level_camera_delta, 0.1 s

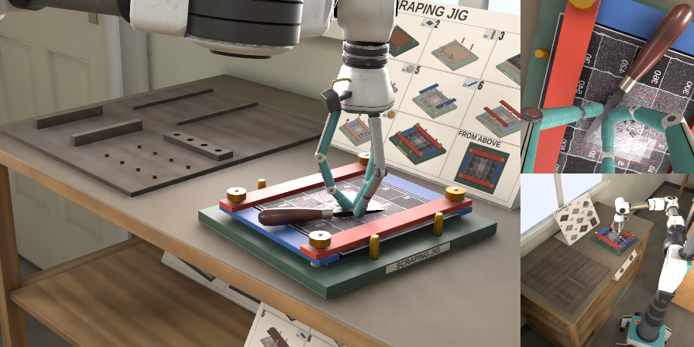R 131 458 1064, -3 100 -1, -40 0 92, 5, tips 0 -12 199, 2 6 198, -7 5 198. Base. Camera 508, 0 36 93, 100 0 0

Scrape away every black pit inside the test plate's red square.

R500504498500500500495t500506499i496493498m505497499 B500500500
